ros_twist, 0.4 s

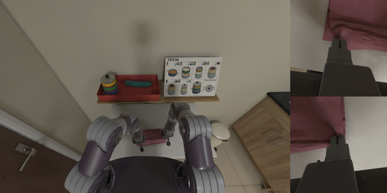R 392 -179 52, 7 0 -100, 15 -99 1, 2. L 349 45 51, 9 -4 -100, 15 -99 6, 2. Base. Head 0 48. Camera 22 -1 1013, 67 0 -74, 0 -100 0

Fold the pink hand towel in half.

right_twist: {linear: {x: 0.010, y: 0.009, z: 0.009}, angular: {x: -0.02, y: 0.49, z: -0.03}}
right_gripper: {position: 0.000}
left_twist: {linear: {x: 0.001, y: 0.000, z: 0.000}, angular: {x: 0.00, y: 0.00, z: 0.00}}
left_gripper: {position: 0.000}
cmd_vel: {linear: {x: 0.000, y: 0.000}, angular: {z: 0.000}}
head: {pan: 0.00, tilt: 0.00}
